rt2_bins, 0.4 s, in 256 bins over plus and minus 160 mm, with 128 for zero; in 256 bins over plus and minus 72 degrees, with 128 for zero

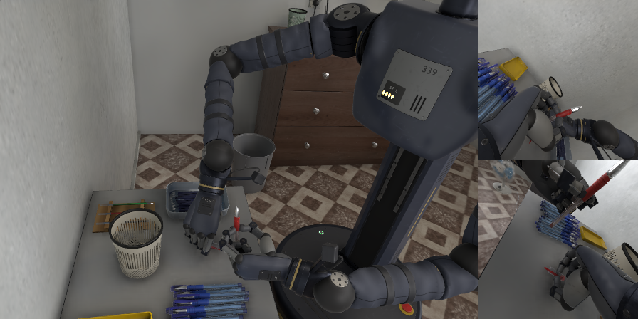R 524 -120 622, 0 0 -100, 73 68 0, 1, tips 19 34 106, 19 55 108, 7 45 63, -10 43 57, -22 41 51. L 514 -47 756, -12 -99 8, -99 13 8, 0, tips 18 -35 106, 19 -55 108, 6 -45 63, -10 -43 56, -22 -42 51. Camera 827 316 1263, -52 -63 -58, -81 58 10

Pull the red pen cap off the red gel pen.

0 128 129 123 128 128 128 255 128 128 128 128 128 128 128 128 128 128 128 128 128 128 128 128 128 128 128 128 128 254 128 128 128 128 128 128 128 128 128 128 128 128 128 128 128
